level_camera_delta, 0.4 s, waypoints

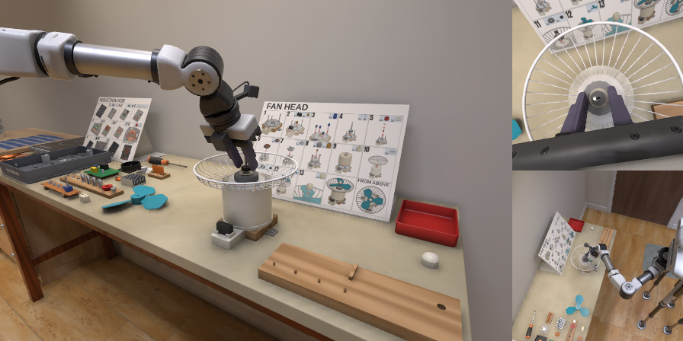R -28 181 592, 27 86 43, 84 0 -54, 30. Base. Camera 1140, -1 32 95, 100 3 0

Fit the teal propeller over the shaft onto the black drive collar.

R499488498 B500500500
